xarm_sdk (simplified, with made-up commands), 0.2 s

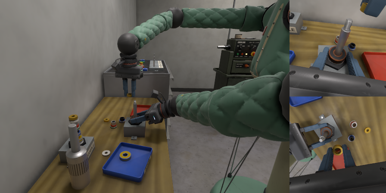R 701 313 171, 0 0 -100, 100 3 0, 24. L 661 340 70, 91 3 -41, 3 -100 0, 46. Camera 402 959 414, 31 -89 -34, -94 -34 1
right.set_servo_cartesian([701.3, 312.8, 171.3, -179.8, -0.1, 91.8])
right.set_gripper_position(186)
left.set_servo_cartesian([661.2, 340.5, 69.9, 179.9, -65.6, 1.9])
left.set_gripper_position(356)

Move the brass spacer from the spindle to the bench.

right.set_servo_cartesian([733.9, 286.8, 133.6, -180.0, -0.1, 91.7])
right.set_gripper_position(0)
left.set_servo_cartesian([661.5, 341.2, 57.6, 179.5, -63.7, 2.2])
left.set_gripper_position(355)
